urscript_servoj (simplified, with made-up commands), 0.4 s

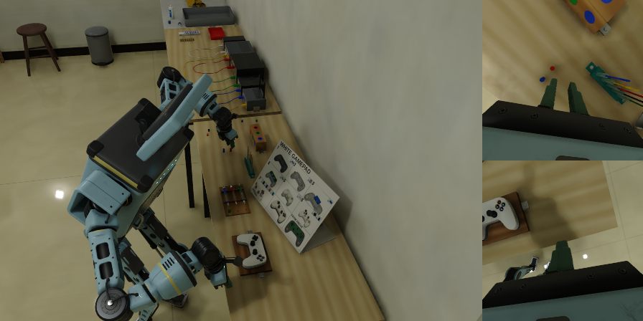R joints 86 51 -60 117 -115 85 29, 512 -215 123, 31 17 -93, 49 -87 0, 0. L joints 99 130 -99 137 -117 63 79, 182 571 83, 10 26 -96, 90 -44 -2, 23. Torso joints 406. Base. Camera 834 -958 1364, -28 72 -64, 93 38 2
right: servoj([1.5048, 0.8916, -1.0439, 2.0421, -2.0015, 1.4842, 0.5087])
right: rq_move(255)
left: servoj([1.7274, 2.2701, -1.7326, 2.3897, -2.0374, 1.1029, 1.3829])
left: rq_move(202)
set_torso([0.406])
set_base([0.000, 0.000, 0.0000])

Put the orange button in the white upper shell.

right: servoj([1.5070, 0.8909, -1.0431, 2.0416, -2.0009, 1.4858, 0.5087])
left: servoj([1.6686, 2.5219, -1.8356, 2.3879, -2.1064, 0.9609, 1.4504])
set_base([0.000, 0.000, -0.0003])
